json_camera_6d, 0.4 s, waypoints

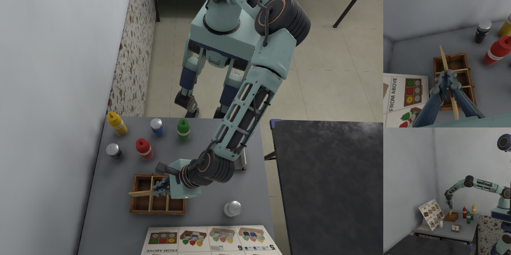R -108 202 693, -58 40 71, -11 -90 42, 4. Base. Camera 872, 3 -42 -91
{"arm": {"position": [-0.108, 0.202, 0.693], "rotation": [-0.806, -0.170, -0.567, -0.108, -0.900, 0.423], "gripper": 0.004}, "base": [0.000, 0.000, 0.000]}

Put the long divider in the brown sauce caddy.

{"arm": {"position": [-0.114, 0.208, 0.699], "rotation": [-0.808, -0.262, -0.528, 0.010, -0.901, 0.433], "gripper": 0.000}, "base": [0.000, 0.000, 0.000]}
